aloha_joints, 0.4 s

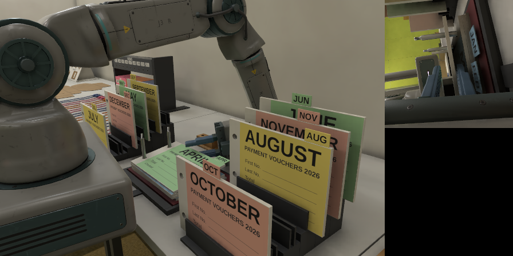R joints -9 75 -3 82 34 104 101, 406 156 60, -90 42 -13, 11 -7 -99, 25. Torso joints 559. Base. Camera 73 -509 364, 43 85 -31, 88 -47 -5
[-0.156, 1.301, -0.061, 1.432, 0.598, 1.814, 1.769, 0.22, 0.559, 0.000, 0.000, 0.000]

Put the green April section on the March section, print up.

[-0.146, 1.204, -0.071, 1.452, 0.585, 1.820, 1.756, 0.22, 0.560, 0.000, 0.000, 0.000]
